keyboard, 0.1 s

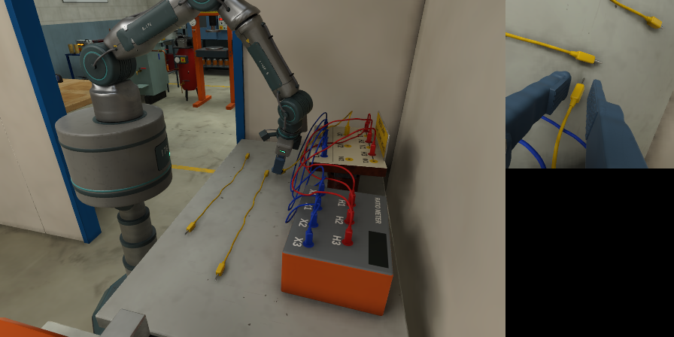R 82 479 965, -13 90 42, 25 -37 89, 26. Base. Camera 532, -1 46 89, 100 2 0

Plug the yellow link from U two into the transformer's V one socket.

> d2 f5 w1
